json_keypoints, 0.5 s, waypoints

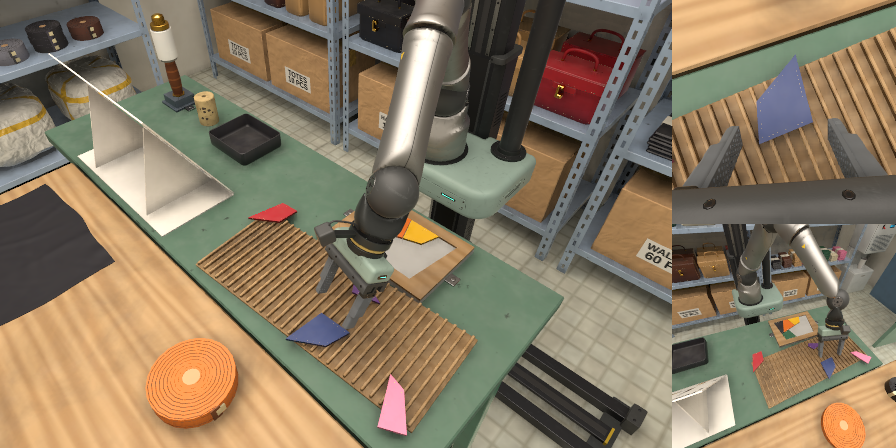R 631 209 833, 44 -10 -89, -23 -97 0, 75. Base. Camera 959 547 1481, -50 -51 -70, -70 71 -2
{"arm": {"points": [577.9, 221.5, 939.9, 641.7, 255.3, 833.0, 619.6, 162.9, 832.8]}, "base": [0.0, 0.0, 0.000]}

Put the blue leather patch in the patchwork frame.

{"arm": {"points": [593.5, 217.1, 897.8, 657.4, 250.9, 790.9, 635.2, 158.6, 790.6]}, "base": [0.0, -0.2, 0.000]}
